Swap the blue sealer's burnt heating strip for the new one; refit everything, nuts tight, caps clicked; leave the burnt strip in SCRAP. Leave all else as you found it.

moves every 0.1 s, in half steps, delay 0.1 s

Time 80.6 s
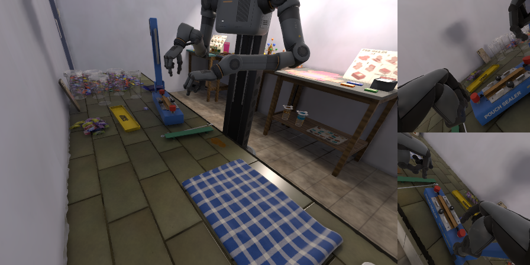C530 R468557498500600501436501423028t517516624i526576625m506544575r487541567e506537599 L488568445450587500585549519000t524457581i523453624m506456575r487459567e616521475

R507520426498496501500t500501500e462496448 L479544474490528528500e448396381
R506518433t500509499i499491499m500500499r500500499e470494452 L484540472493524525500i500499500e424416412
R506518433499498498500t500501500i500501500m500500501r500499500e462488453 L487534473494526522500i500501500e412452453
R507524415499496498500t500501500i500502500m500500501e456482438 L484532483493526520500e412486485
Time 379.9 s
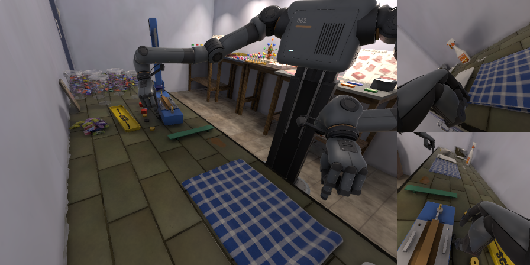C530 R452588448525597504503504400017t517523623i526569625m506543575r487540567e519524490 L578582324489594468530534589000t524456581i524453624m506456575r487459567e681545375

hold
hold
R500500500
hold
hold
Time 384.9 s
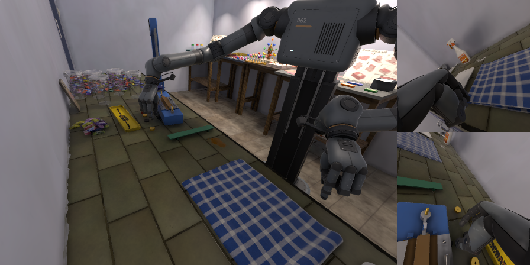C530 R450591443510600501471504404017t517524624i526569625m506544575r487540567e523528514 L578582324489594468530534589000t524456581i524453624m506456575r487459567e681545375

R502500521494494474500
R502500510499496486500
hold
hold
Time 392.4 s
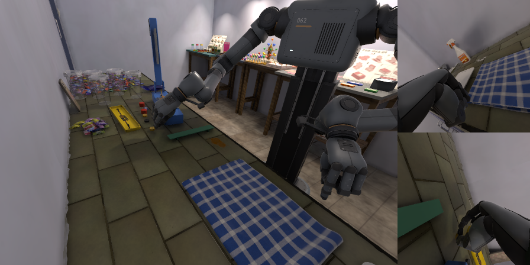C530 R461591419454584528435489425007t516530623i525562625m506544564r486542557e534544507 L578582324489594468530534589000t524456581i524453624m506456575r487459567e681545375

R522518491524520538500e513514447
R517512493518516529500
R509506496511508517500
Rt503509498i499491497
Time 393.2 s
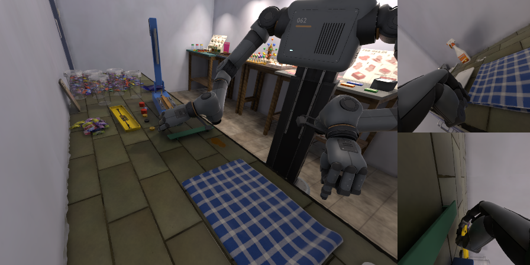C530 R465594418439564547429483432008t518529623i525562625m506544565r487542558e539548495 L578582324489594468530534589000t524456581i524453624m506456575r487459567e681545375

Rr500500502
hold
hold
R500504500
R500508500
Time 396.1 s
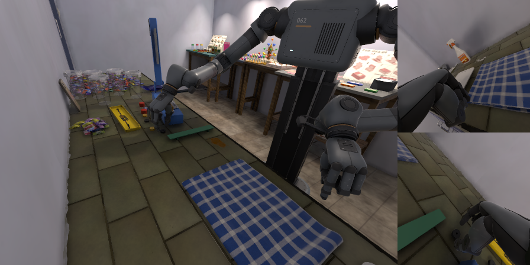C530 R464592418498600499435498424020t517521624i526572625m506544574r487541566e533542510 L578582324489594468530534589000t524456581i524453624m506456575r487459567e681545375

hold
hold
hold
R500510500
R502518499502500499500
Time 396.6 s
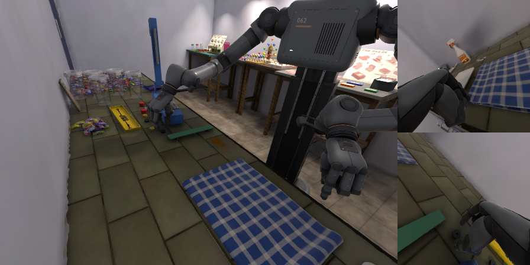C530 R464592418499600499434498425020t517521624i526572625m506544574r487541566e533542510 L578582324489594468530534589000t524456581i524453624m506456575r487459567e681545375

R504520499
R502516499t500503500i500495500
R502512499t500509500i499490500
Rt500512500i499488500
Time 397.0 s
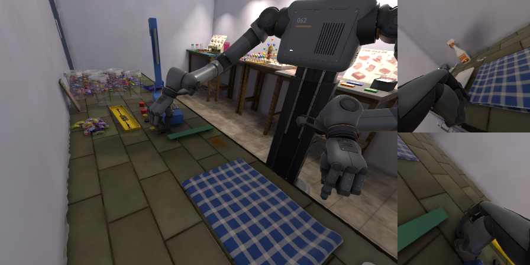C530 R464596418499600499434499425017t517523624i526569626m506544574r487541566e533543509 L578582324489594468530534589000t524456581i524453624m506456575r487459567e681545375

Rt500504499i500495498
Rt500507498i499492497m500500498r500500498
Rt501511496i499488495m500500497r500500497
Rt502513496i499488496m500500497
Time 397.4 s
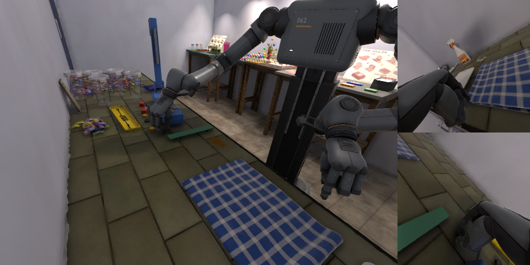C530 R464596418499600499434499424008t516529623i525562624m506544573r487541565e533543509 L578582324489594468530534589000t524456581i524453624m506456575r487459567e681545375

Rt503512497m500500497r500500497
Ri499488496m500500497r500500497
Rm500500497
Rm500500497r500500497
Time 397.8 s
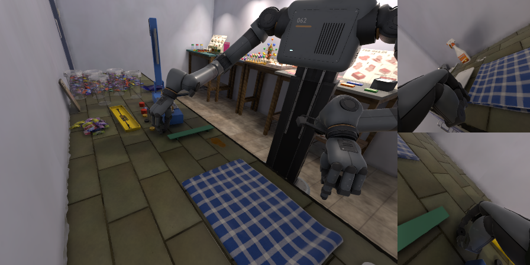C530 R464596418499600499434499424006t516530623i525562624m506544570r487541562e533543509 L578582324489594468530534589000t524456581i524453624m506456575r487459567e681545375

R500492500
R500482500m500500497r500501497
R500478500
R500480500
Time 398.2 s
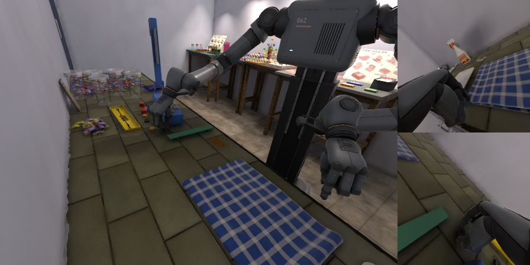C530 R464594418499600499434499425007t516530623i525561624m506544566r487541558e533542510 L578582324489594468530534589000t524456581i524453624m506456575r487459567e681545375

R500488500m500501498r500501499
hold
R500498500
hold
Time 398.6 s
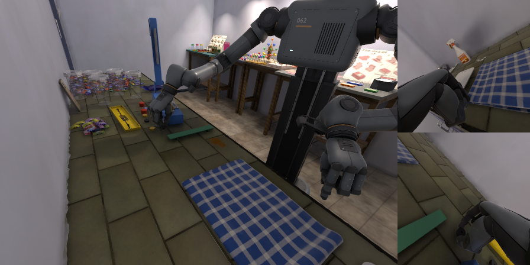C530 R464592418499600499434499425007t516530623i525561624m506545564r486542557e533542510 L578582324489594468530534589000t524456581i524453624m506456575r487459567e681545375

hold
hold
R501484502
R499468507500498500500
R494454528500496500500
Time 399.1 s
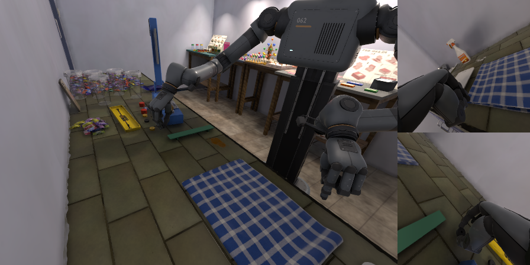C530 R464590418499600499435499424007t516530623i525561624m506545564r486542557e532542510 L578582324489594468530534589000t524456581i524453624m506456575r487459567e681545375

R490450551502494499500
R483458582502490499500t505512497
R478468606500486500500
R474474618500486500500
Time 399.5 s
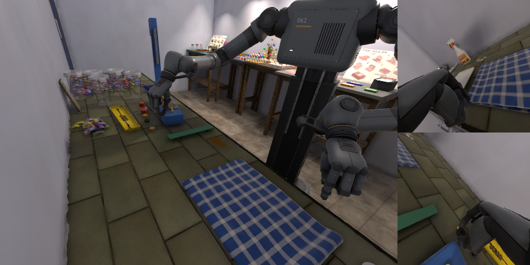C530 R462581432499600500439499421007t516530623i525562624m506545564r486542557e531537520 L578582324489594468530534589000t524456581i524453624m506456575r487459567e681545375

R474474618500486500500
R476474613500486500500
R478476606501488502500
R482488585503490501500
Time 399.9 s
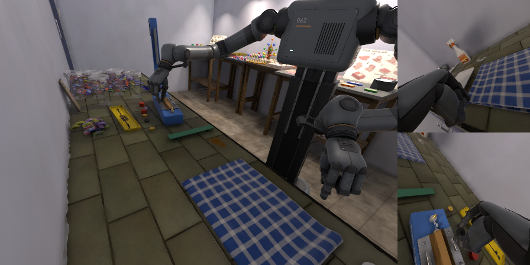C530 R456574459497600500449498414007t517530623i525562624m506545564r486542557e534526540 L578582324489594468531534589000t524456581i524453624m506456575r487459567e681545375

R486500562502492499500
R493516535
R497526514
R500522504
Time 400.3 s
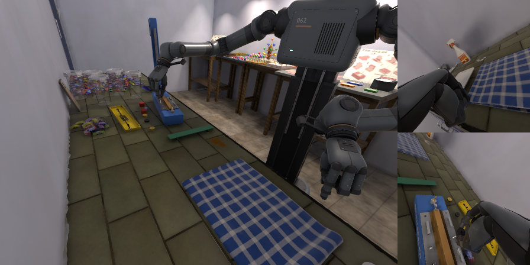C530 R454577468498600500452499412007t517530623i525562624m506545564r486542557e536525543 L578582324489594468530534589000t524456581i524453624m506456575r487459567e681545375

hold
hold
hold
Rt502512497
hold
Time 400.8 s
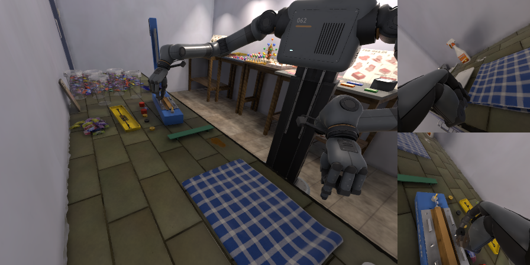C530 R454578468498600500452499412007t517530623i525562624m506545564r486542557e536526543 L578582324489594468530534589000t524456581i524453624m506456575r487459567e681545375

hold
R500504500502498499500
R499510498
R499512498
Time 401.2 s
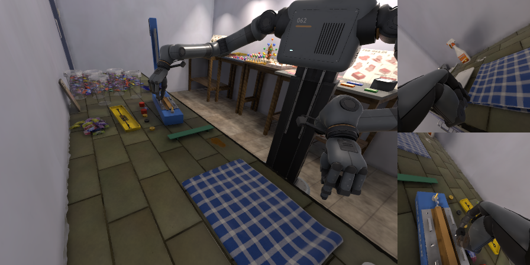C530 R454578468498600501452500412007t517530623i525562624m506545564r486542557e536526542 L578582324489594468530534589000t524456581i524453624m506456575r487459567e681545375

R500510500
hold
hold
hold
hold
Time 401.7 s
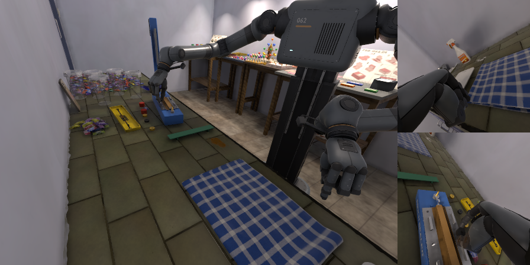C530 R454580468498600501453500412007t517530623i525562624m506545564r486542557e536526542 L578582324489594468530534589000t524456581i524453624m506456575r487459567e681545375

hold
R500506500
R500510500t502509498i499491498
R500510500t501503499i500497499
Rt500499500i500501500
Rt500499500
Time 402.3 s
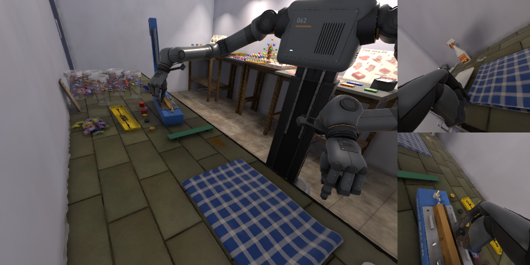C530 R454582468498600501453500412008t516529623i525562625m506545564r486542557e536527541 L578582324489594468530534589000t524456581i524453624m506456575r487459567e681545375

Rt500498500i500502500
Rt500498500i500502500
Rt500497500i500503500
Ri500503500m500500502r500499501
Rm500499505r500499505
Ri500502500m500500506r500498506
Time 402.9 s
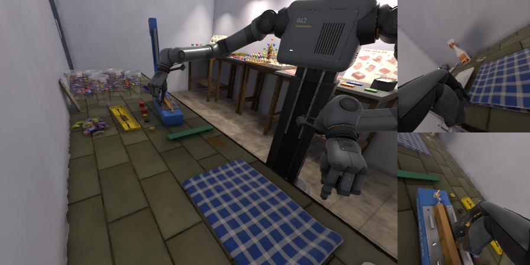C530 R454582468498600501453500412014t516525623i525567625m506545565r487542558e536527541 L578582324489594468530534589000t524456581i524453624m506456575r487459567e681545375

Rt501499500m500500506r500499506
R500498500m500500506r500499505
R500488500500502500500
R500480500502506499500m500500503r500500502
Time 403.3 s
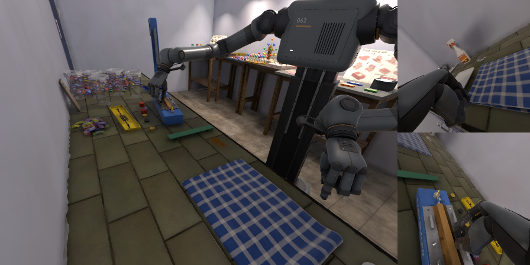C530 R454582468498600501452500412015t517525623i525568625m506544573r487540565e536527542 L578582324489594468530534589000t524456581i524453624m506456575r487459567e681545375

R500484500503522497500t500504500i500496499m500500501
R500492500506542493500t500501500i500499500m500500501r500500501
R500500500509560490500t500505499i499495499m500499500r500500499
R498502501509572490500t500499501i500502501r500500501
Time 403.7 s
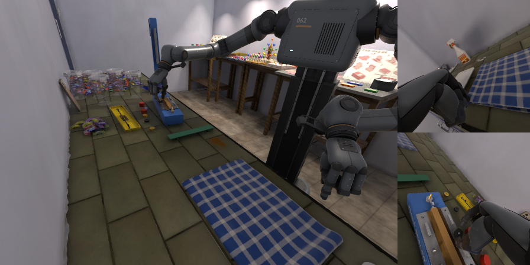C530 R454579468502600505434505425012t517526623i525566624m506544575r487540567e536526542 L578582324489594468530534589000t524456581i524453624m506456575r487459567e681545375

R497502499509576490500t500498501
R497502499511574489500r500500501
R498500501509560490500t500499500i500501500m500501501
R498502501506542493500
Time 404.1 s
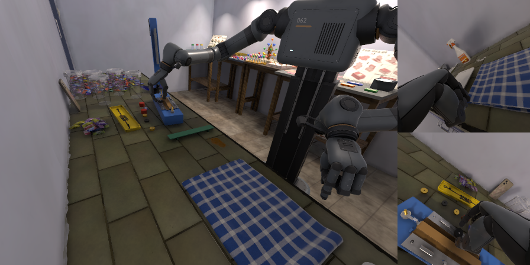C530 R454579468513599507406515470014t517525624i525568625m506543574r487540567e535531537 L578582324489594468530534589000t524456581i524453624m506456575r487459567e681545375

R500508500503522497500
R500512500
R501510502
hold
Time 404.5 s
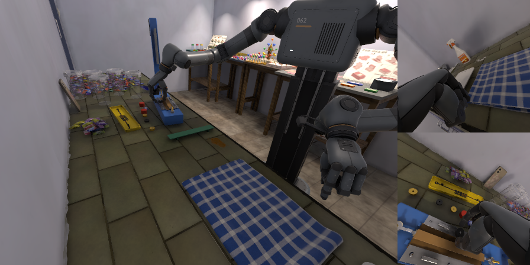C530 R453581469516598507403517484014t517525624i525568625m506544575r487540567e534533533 L578582324489594468530534589000t524456581i524453624m506456575r487459567e681545375

hold
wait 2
R516500485500502500500
R529500480
R509500518
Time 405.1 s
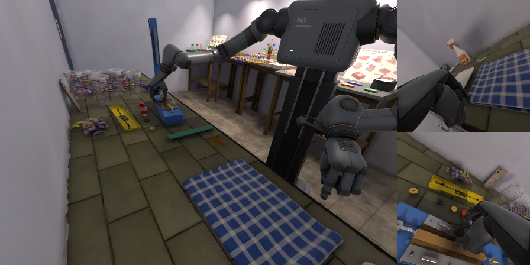C530 R456581467516598507403517484014t517525624i525568625m506544575r487540567e535534533 L578582324489594468530534589000t524456581i524453624m506456575r487459567e681545375

R480500558
R462504550
R465508510i500496499
R489504457i500499500
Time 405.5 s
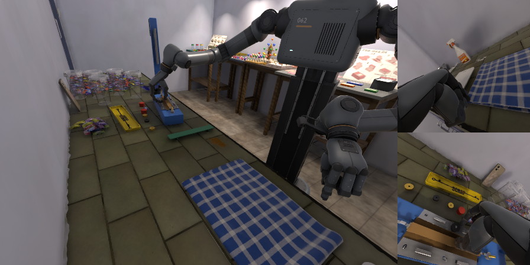C530 R453581474516598507403517484015t517525624i525569625m506544575r487540567e536532536 L578582324489594468530534589000t524456581i524453624m506456575r487459567e681545375

R519504428
R536496451
R536492494
R512496547 L503498501
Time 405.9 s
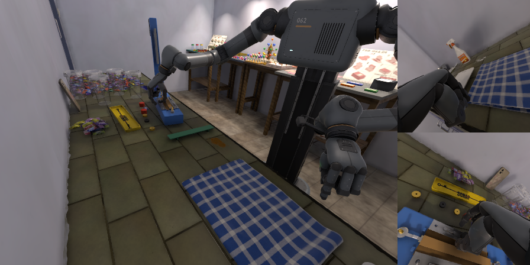C530 R455581464516598507403517484013t517526623i525568625m506544575r487540567e535534532 L578583323489594468530534589000t524456581i524453624m506456575r487459567e681545375

R481498572 L501496502
R462504550
R464508506i500496499 L498500501
R489504455
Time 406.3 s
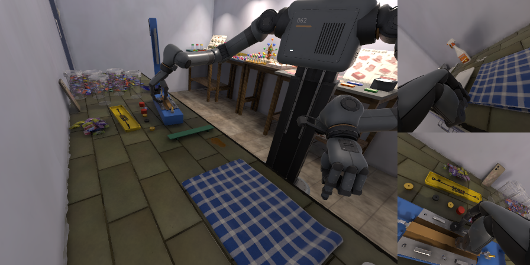C530 R452582474516598506403517484015t517524624i525568625m506544575r487540567e535532534 L578582324489594468530534589000t524456581i524453624m506456575r487459567e681545375

R519504428e487510468
R536496451i500501500e501506493
R536492494i500501500
R512496547
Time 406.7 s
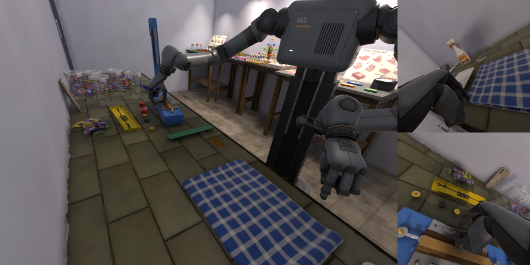C530 R455581464516598507403517484013t517526623i525567625m506544575r487540567e535534532 L578583323489594468530534589000t524456581i524453624m506456575r487459567e681545375

R481498572
R462504550
R463508504i500496500
R490506454i500499500
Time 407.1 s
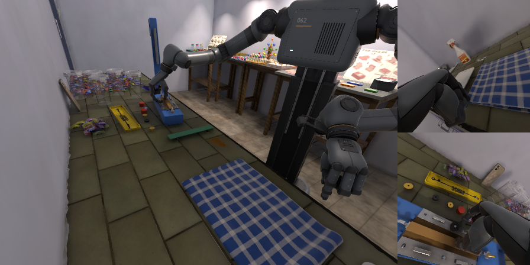C530 R451582474516598506403517484016t517524624i525568625m506544575r487540567e535532534 L578582324489594468530534589000t524456581i524453624m506456575r487459567e681545375

R520504427
R536496451
R536490494498500501500
R512496547
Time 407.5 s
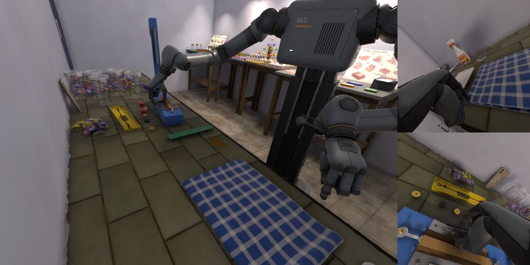C530 R455582464516598507403517484013t517527623i525568625m506544575r487540567e535534532 L578583323489594468530534589000t524456581i524453624m506456575r487459567e681545375

R483500571
R462504550
R463508504i500496499
R488506453i500499500
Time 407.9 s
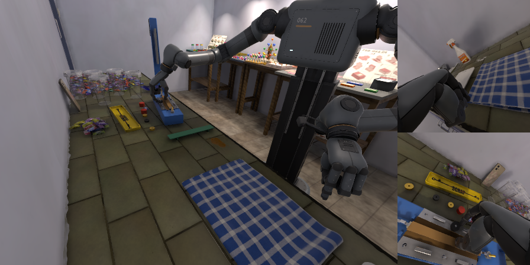C530 R452582474517598506403517484016t517524624i525568625m506544575r487540567e535532534 L578582324489594468530534589000t524456581i524453624m506456575r487459567e681545375

R519504428e487510468
R537496453
R540492488t503504500
R527494509t501501500
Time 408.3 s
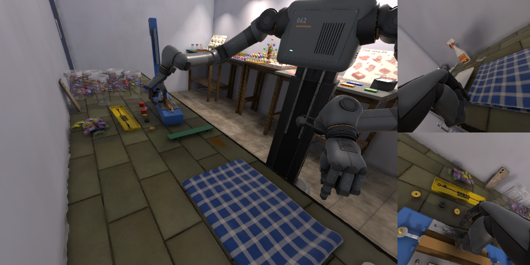C530 R455582464516598506403517484012t517527623i525568625m506544575r487540567e535534532 L578583323489594468530534589000t524456581i524453624m506456575r487459567e681545375

hold
hold
hold
R499500498
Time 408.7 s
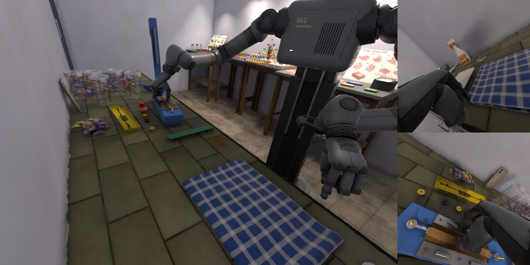C530 R458581465517598506403517484014t517525624i525568625m506544575r487540567e535534533 L578582324489594468530534589000t524456581i524453624m506456575r487459567e681545375

hold
R493500520
R477500556
R466502561
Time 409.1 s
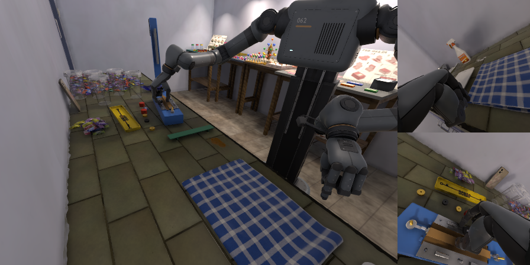C530 R457581467516598506403517484015t517525624i525569625m506544575r487540567e536533535 L578582323489594468530534589000t524456581i524453624m506456575r487459567e682545375

R461508533
R477508479
R505506436
R531502436
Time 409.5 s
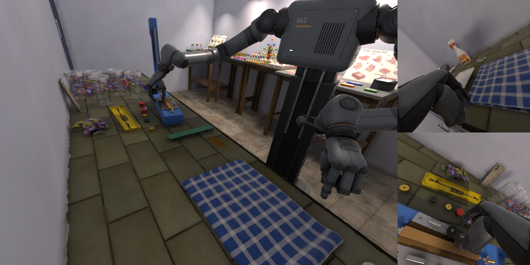C530 R451582471517598506403518484015t516524624i525568625m506544575r487540567e534533531 L578582324489594468531534589000t524456581i524453624m506456575r487459567e681545375

R541492468
R527494519
R495498564
R479498556
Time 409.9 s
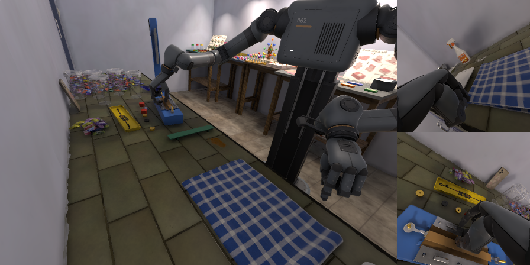C530 R457581467516598506403517484014t517526624i525569625m506544575r487540567e536534535 L578583323489594468530534589000t524456581i524453624m506456575r487459567e681545375

R484502509
R493500473
hold
hold
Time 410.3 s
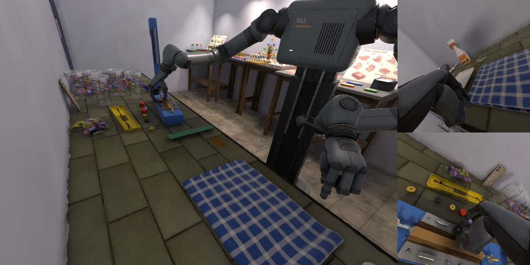C530 R454581469517598506403517484014t517526624i525568625m506544575r487540567e535533533 L578582324489594468530534589000t524456581i524453624m506456575r487459567e681545375

R501498502e497494503
hold
hold
hold
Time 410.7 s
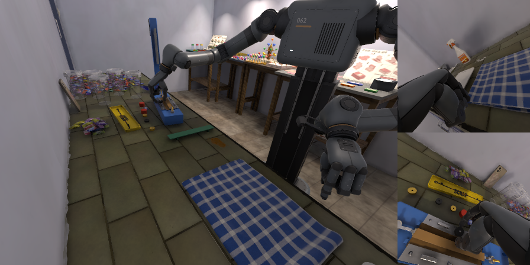C530 R454581469517598506403517484014t517526624i525568625m506544575r487540567e535533534 L578582324489594468530534589000t524456581i524453624m506456575r487459567e681545375

hold
R500500500
R510500492
R525500475
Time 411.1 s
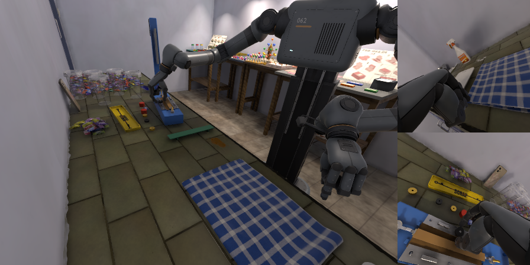C530 R454581469517598506403517484014t517526624i525568625m506544575r487540567e535533534 L578582324489594468530534589000t524456581i524453624m506456575r487459567e681545375

R519500493
R494500539
R470502555
R459508533
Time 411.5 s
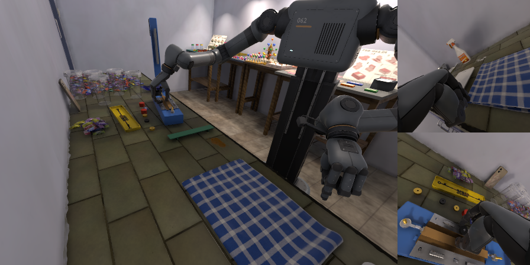C530 R455581471516598506403517484016t517526624i526571625m506544575r487540567e536532536 L579583323489594468530534589000t524456581i524453624m506456575r487459567e681545375

R474506483
R505506438
R530502434
R541492468499500503500
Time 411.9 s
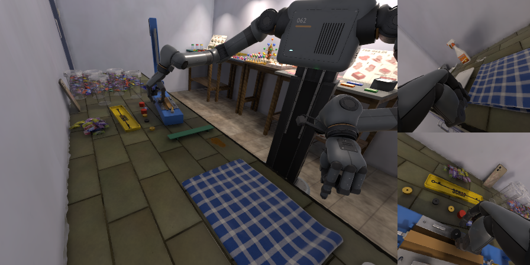C530 R453582466517598506403518484018t514522624i525568625m506544575r487540567e533534530 L578582324489594468531534589000t524456581i524453624m506456575r487459567e681545375

R525492520
R496498566
R469502564
R461508531
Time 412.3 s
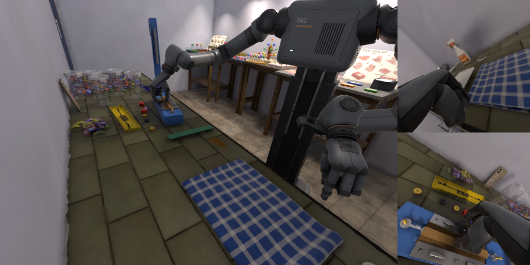C530 R455581472516599506403516484015t517526624i526570625m506544575r487540567e536533536 L579582324489594468530534589000t524456581i524453624m506456575r487459567e681545375

R474506478
R505506436e481506462
R531502436
R541494468
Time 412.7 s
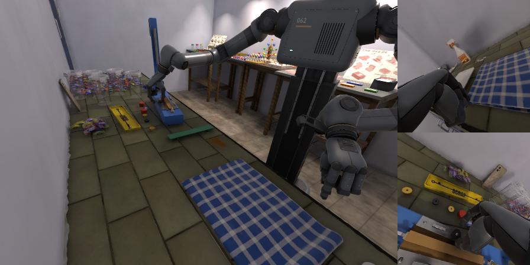C530 R452582466517598506403517484018t514521624i525568625m506544575r487540567e533534531 L578582324489594468531534589000t524456581i524453624m506456575r487459567e681545375

R525494520
R495496564
R472502565
R461508531
